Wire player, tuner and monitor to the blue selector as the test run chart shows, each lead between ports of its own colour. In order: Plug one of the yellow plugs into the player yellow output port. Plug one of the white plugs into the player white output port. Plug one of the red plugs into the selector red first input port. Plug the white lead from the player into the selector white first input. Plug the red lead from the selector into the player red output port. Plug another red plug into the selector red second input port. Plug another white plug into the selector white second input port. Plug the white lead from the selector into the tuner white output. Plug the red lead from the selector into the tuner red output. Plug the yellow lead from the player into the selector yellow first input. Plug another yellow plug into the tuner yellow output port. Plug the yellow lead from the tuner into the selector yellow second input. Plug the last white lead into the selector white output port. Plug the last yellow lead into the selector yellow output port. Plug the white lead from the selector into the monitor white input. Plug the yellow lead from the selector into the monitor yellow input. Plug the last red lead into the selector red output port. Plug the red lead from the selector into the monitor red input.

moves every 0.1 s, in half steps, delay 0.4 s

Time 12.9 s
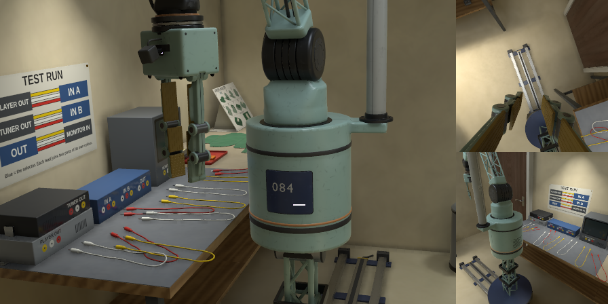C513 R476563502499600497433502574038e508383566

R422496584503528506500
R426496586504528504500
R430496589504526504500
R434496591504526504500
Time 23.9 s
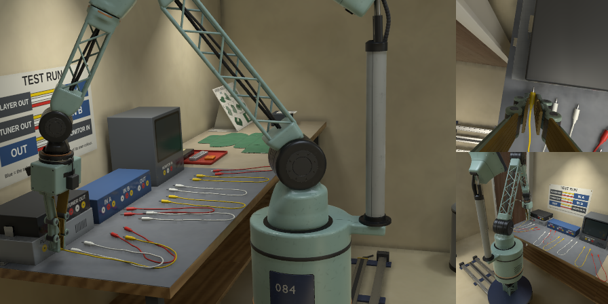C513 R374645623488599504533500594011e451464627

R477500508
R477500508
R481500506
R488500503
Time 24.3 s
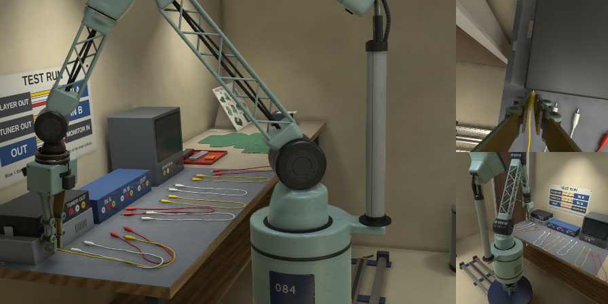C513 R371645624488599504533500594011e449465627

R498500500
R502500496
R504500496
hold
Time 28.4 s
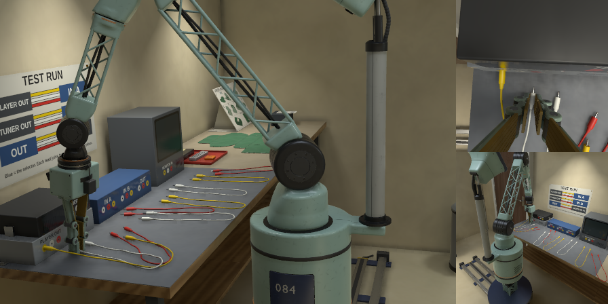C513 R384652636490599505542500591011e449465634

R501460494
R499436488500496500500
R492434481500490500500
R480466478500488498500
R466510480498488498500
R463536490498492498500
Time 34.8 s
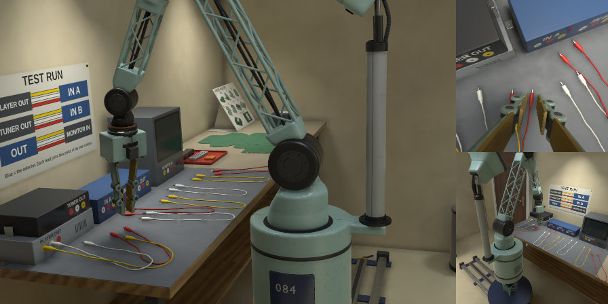C513 R413638676493599508574500567023e475451654

R502518500
hold
hold
R500500500500500500477
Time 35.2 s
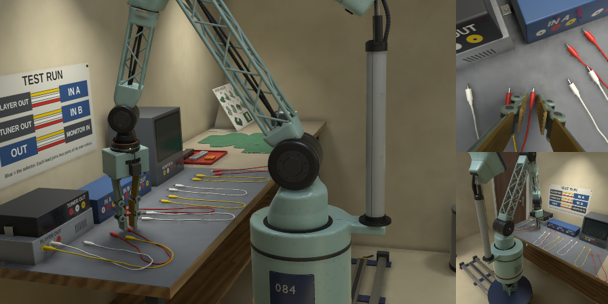C513 R414651675493599508574500567023e464457657

hold
hold
hold
hold
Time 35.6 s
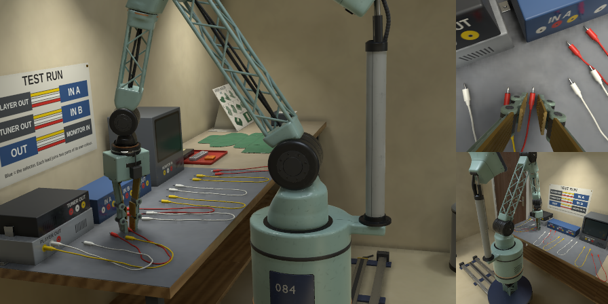C513 R415652675493599508574500567023e462458657

hold
hold
hold
R500480504
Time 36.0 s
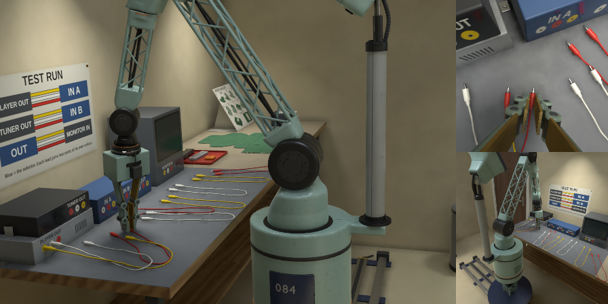C513 R415652675493599508574500567011e462458657

R499458510
R498436522
R492432535500496500500
R491442541500486498500
R489462543500474498500
R487484549502466500500
R486492553502466500500
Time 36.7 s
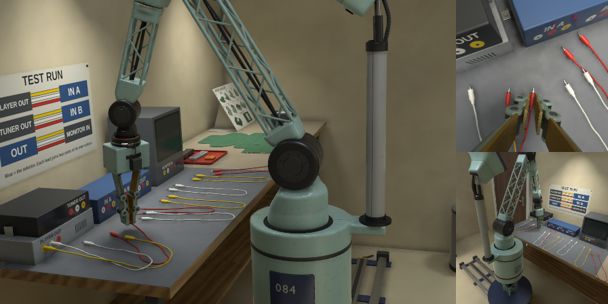C513 R414645677492599508574500567011e470454657

R484500555502466500500
R484506553502466500500
R483510546502468500500
R481514540502472500500
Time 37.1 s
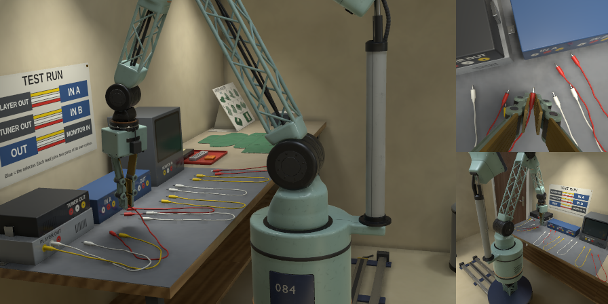C513 R412636686492600506561500579011e477451660

R477520540502482500500
R475528542
R476532534502500502500
R481526524
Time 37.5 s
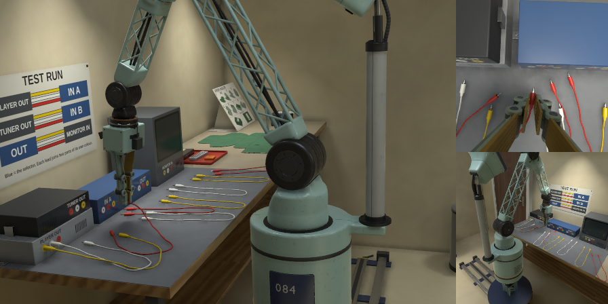C513 R409637696491600503540501592011e475453667

R489514511
hold
R500500500
hold
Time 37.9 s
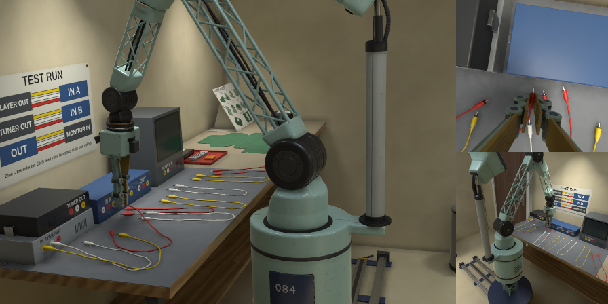C513 R404642704491600502533501594011e468458674

hold
R492500503
R483500504
R479500508
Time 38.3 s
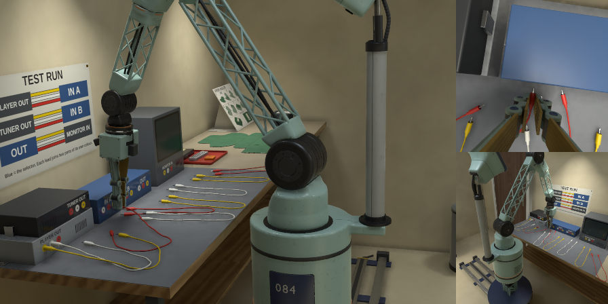C513 R402644706490599503533500594011e466459675

R479500508
R477500510502500502500
R477500510
R483500508
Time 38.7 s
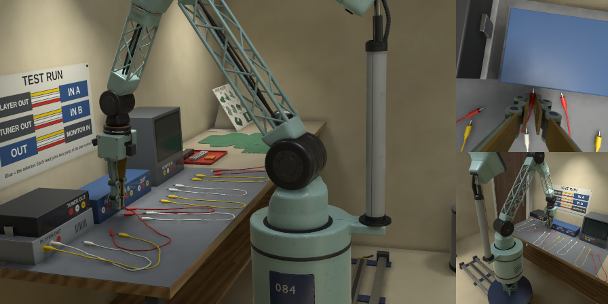C513 R400644706490599503533500594011e466460675

hold
R498500502
R504500500
R504498498
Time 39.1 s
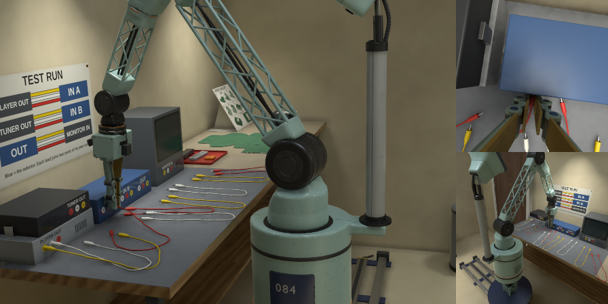C513 R397644707491600503533500594011e463461676

hold
R504498498
hold
R504498500500500500511
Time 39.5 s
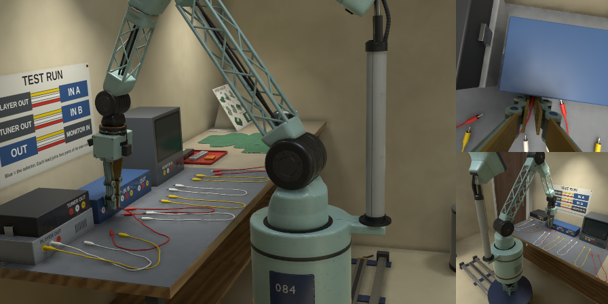C513 R397644707489599504533500594011e464461676

hold
R504498500
hold
R500498498
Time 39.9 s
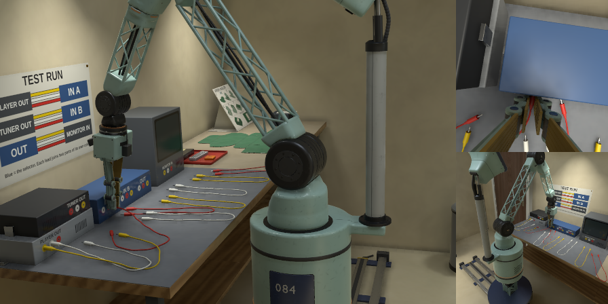C513 R397644707489599504533500594011e464461676

R501480490
R502460480500500500504
R501446456
R493450433
R484464410500502500500
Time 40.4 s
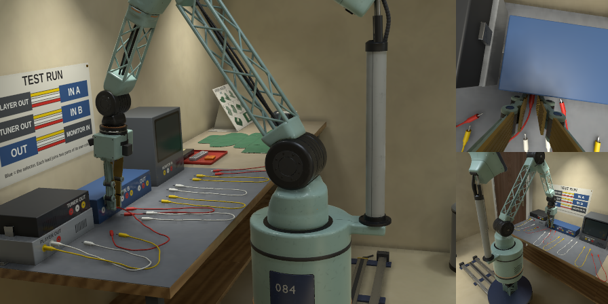C513 R397644707490599504533500594022e464461675

R479484399
R476498393498502498500
R474500392496502498500
R474500392496504500500
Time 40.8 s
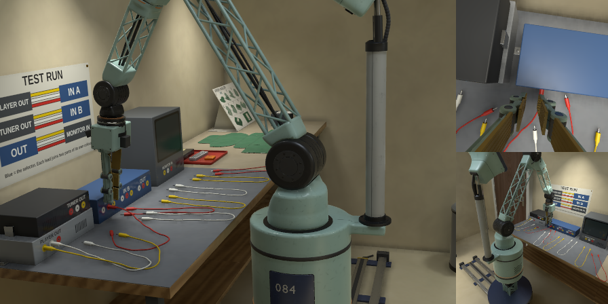C513 R397634699490599504533499594026e471455667

R475500395
R477500401
R478500409494502501500
R484500428
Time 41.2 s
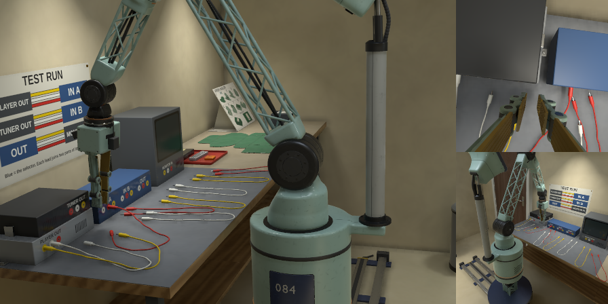C513 R392632677491599506535498594026e470454655

R489500451
R495500475496500500500
R497502492
hold
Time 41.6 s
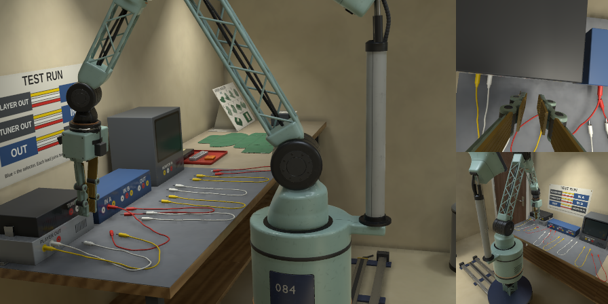C513 R388631657490599506537498593026e468454644

hold
R504518498498502500497
R508536497500506500500
R513556495500510502500
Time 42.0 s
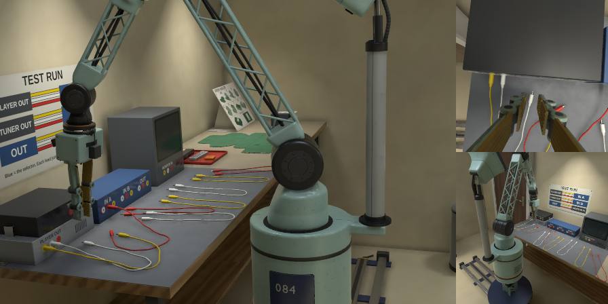C513 R386631650491599505538499593026e467454641

R517564494500512502500
R515566496500510500500
R509558495500506500500
R506544497
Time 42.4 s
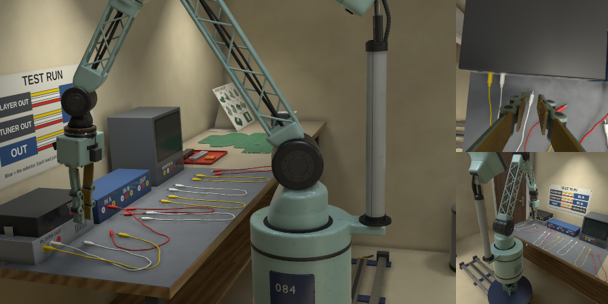C513 R387635650491600504539500592023e464455642

R502532498
R502516500
R500506500
hold
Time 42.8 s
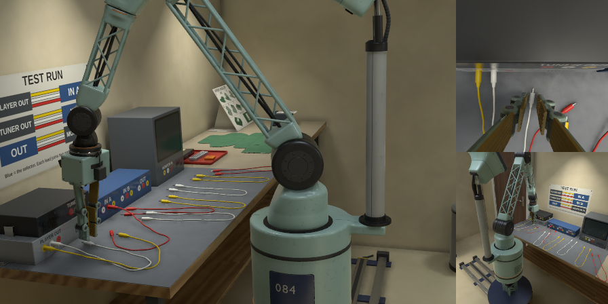C513 R390648649491599505546500589023e455461641

R500502500500500500477
hold
R500500500
hold
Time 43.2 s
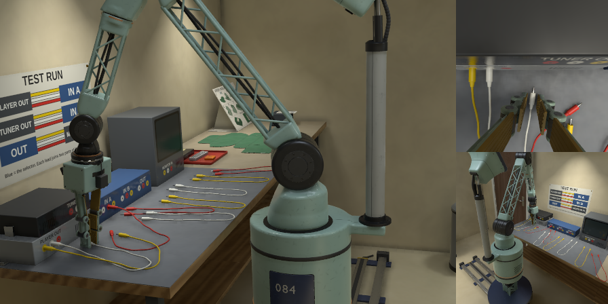C513 R390652649491599505546500589023e452463642

hold
hold
R503480506
R507458513
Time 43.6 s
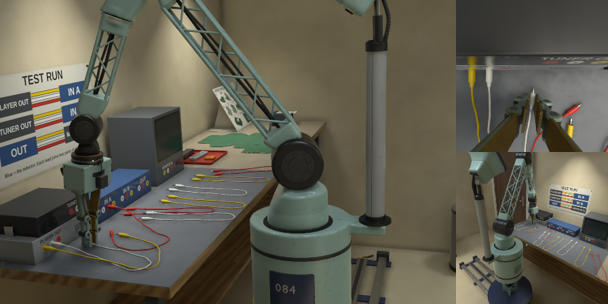C513 R390652649491599505546500589011e451463642

R511434523
R512426534
R520428555500498498500
R524442573500494498500
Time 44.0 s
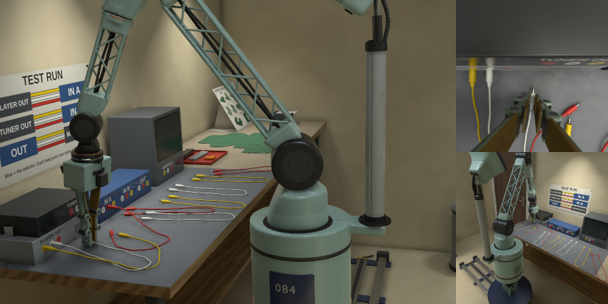C513 R390651649491599505546500589011e453462642

R526466589500492498500
R527486600502490498500
R527500604504490498500
R525508599504490498500
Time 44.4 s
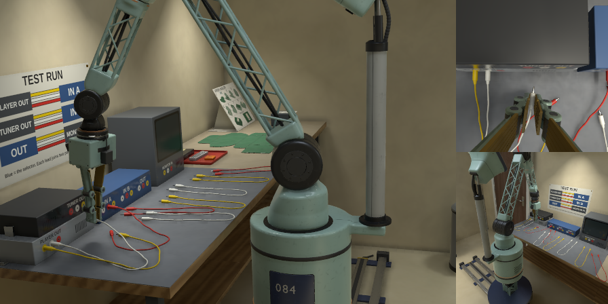C513 R394635658490599504545501589011e466454645

R520518591504490498500
R511528580504492498500
R503536565
R496542552
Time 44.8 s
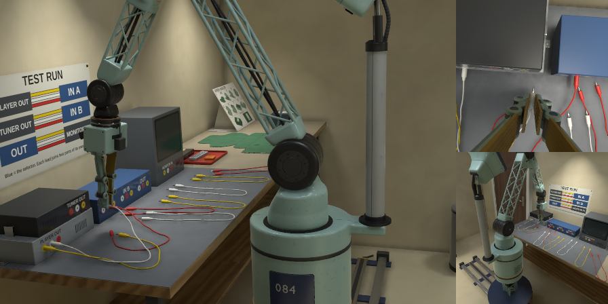C513 R399632678490599502538502593011e473452656

R492542535
R493534523
R495520511504498500500
hold
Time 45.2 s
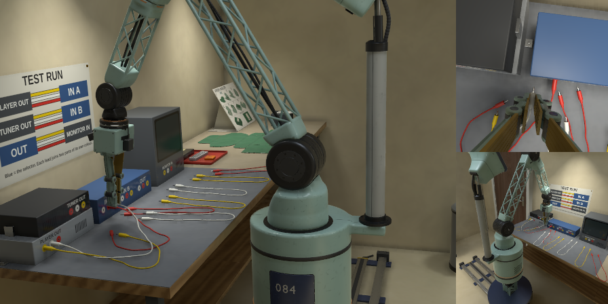C513 R401638694490600502533502594011e471455666

hold
hold
R492502501
R483500504
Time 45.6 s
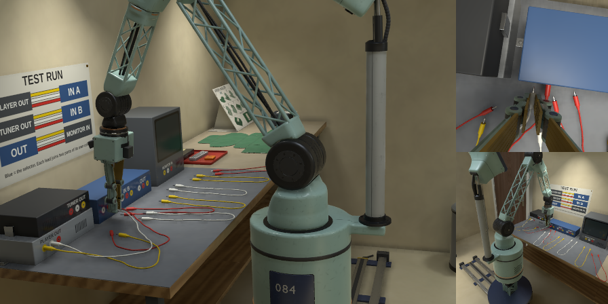C513 R400644698491600503533500595011e465459671

R477500508
R477500508
R477500508
R477500510
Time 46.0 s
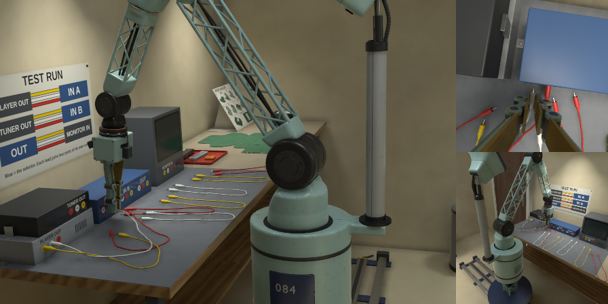C513 R399644698490599504533500595011e464459670

R481500506
R487500505
R498498500
R504498498
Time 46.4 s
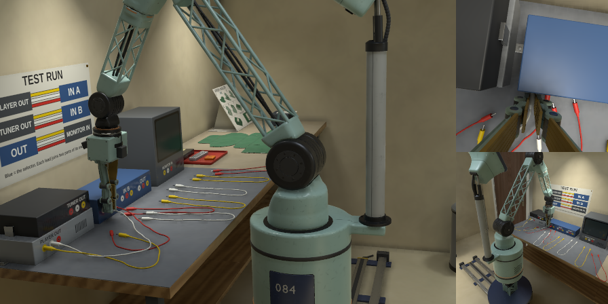C513 R395644699493600503533500595011e462461671

R504498498
hold
R504498498
hold
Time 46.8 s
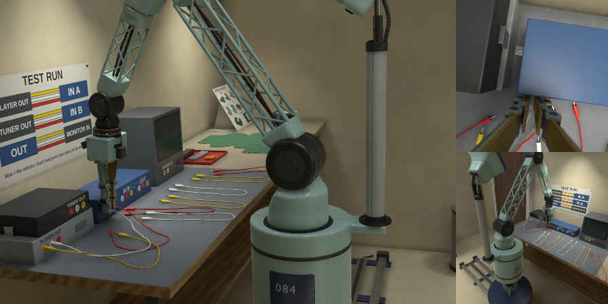C513 R394644700491600504533500595011e461461671

R504498498500500500511
hold
hold
hold
R502496498
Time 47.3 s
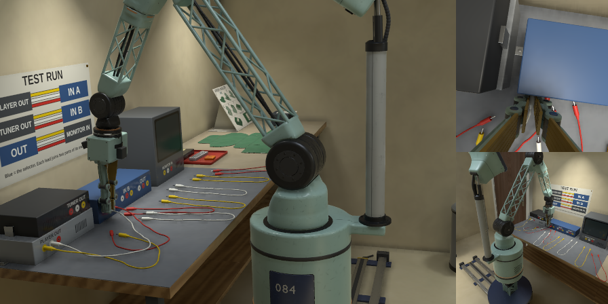C513 R394644700490599504533500595011e462461671

R505480492
R510460483500502500504
R513450471500508500500
R514456463500516500500
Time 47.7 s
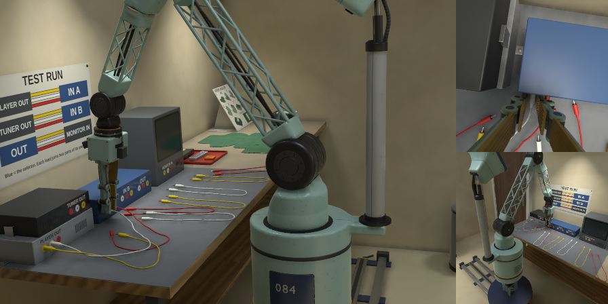C513 R395644699490599504533500595022e462461671

R510470463498526500500
R506482466498534498500
R506492468498538498500
R506496466498538498500
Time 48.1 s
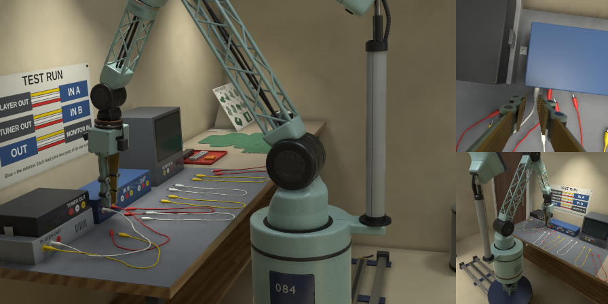C513 R397636695490599504536500593026e468456667

R506496466500536500500
R504498464500536500500
R506498462498538500500
R506500464498538500500
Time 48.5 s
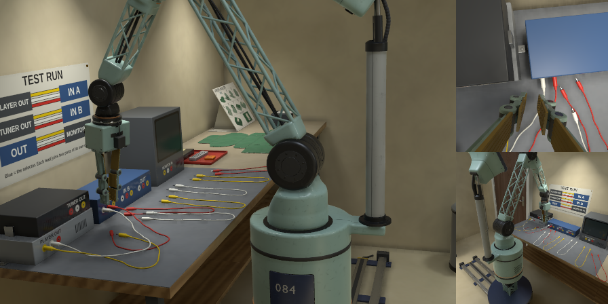C513 R398632689491599506555500583026e472453661

R506498464498538500500
R506498462498536500500
R506498464500534500500
R504500468500532500500
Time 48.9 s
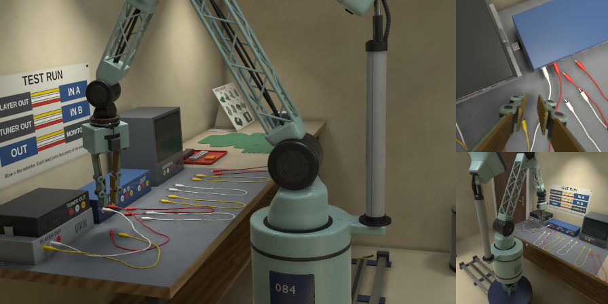C513 R400632680493599509578500562026e473452656

R503500476498526500500
R502500484498516500500
R501500492498508500500
hold
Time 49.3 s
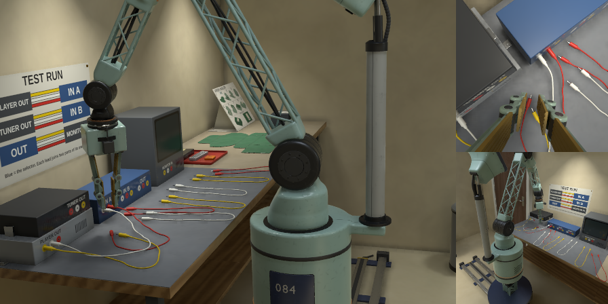C513 R401631673495599511592500540026e473452651

hold
R500518500498500500495
R500538500500502500500
R500560500500504500500
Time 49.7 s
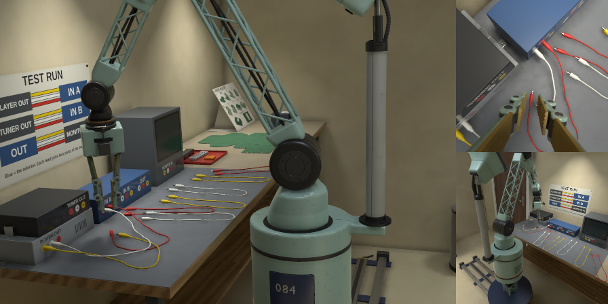C513 R401631670497599511596500530026e473451649

R502566500500506500500
R502564500
R500552500500502500500
R500538500
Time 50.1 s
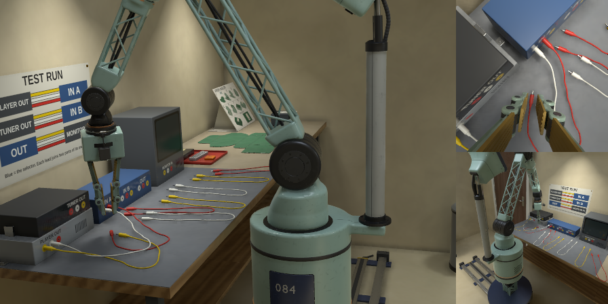C513 R401635670497599510596500529021e469453650

R500532500
R503518492
R506506483
R506500481
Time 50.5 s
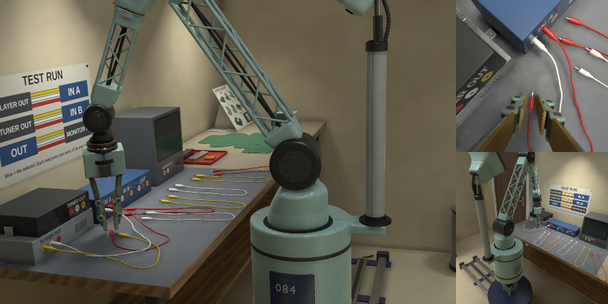C513 R402649670498599510597499526021e458460652

R504500482
hold
hold
R500500500
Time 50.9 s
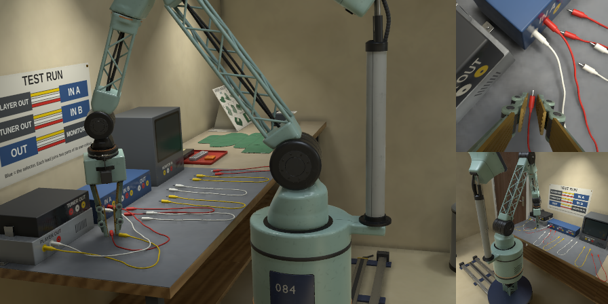C513 R402652668498599510597500526021e455462651

hold
hold
hold
R500500502
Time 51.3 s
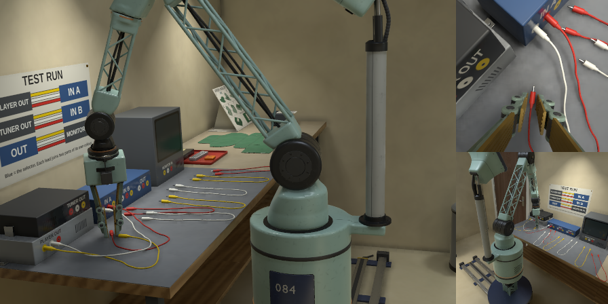C513 R403652666498599510597500526021e455461650

R497502506
R497502506500500500479
R500500502
hold
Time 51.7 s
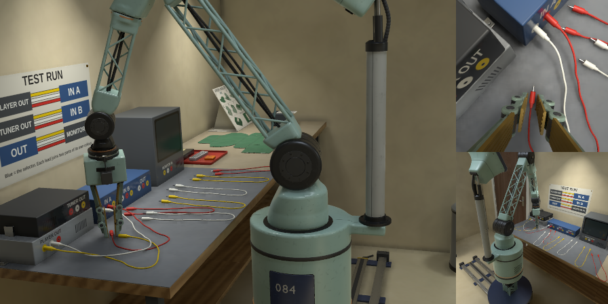C513 R403652666498599510597500526021e455461650

hold
hold
hold
hold
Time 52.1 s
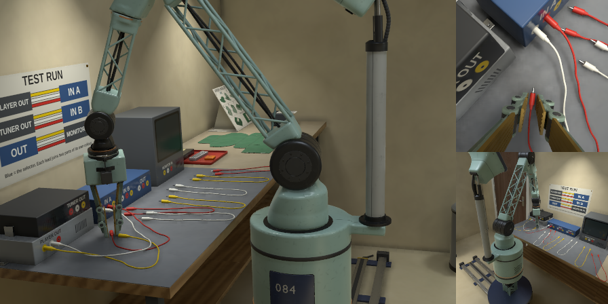C513 R402652667498599510597500526015e455462651

hold
R497478494
R493454487
R489430475500498500500
R480430466500496500500
R480446466500484498500
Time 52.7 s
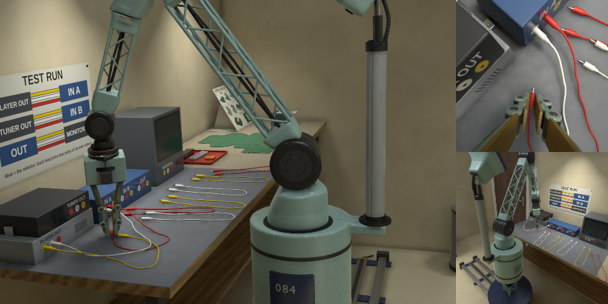C513 R402652667498599510597500526011e455462650

R483470472498470498500
R487488476498462500500
R485492476498462502500
R481494474498462500500
